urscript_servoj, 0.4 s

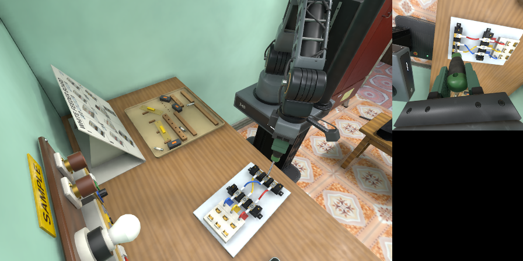R joints -40 11 113 1 54 -75, 366 262 1019, 2 3 -100, 90 42 3, 31. Torso joints 498. Base. Camera 796 447 1484, -41 -56 -72, -81 58 0
servoj([-0.7020, 0.1912, 1.9665, 0.0150, 0.9470, -1.3164])
rq_move(171)
set_torso([0.498])
set_base([0.000, 0.000, 0.0000])

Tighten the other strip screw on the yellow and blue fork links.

servoj([-0.6928, 0.2102, 1.9644, 0.0351, 0.9414, -1.8608])
rq_move(196)
set_base([0.000, 0.000, 0.0003])
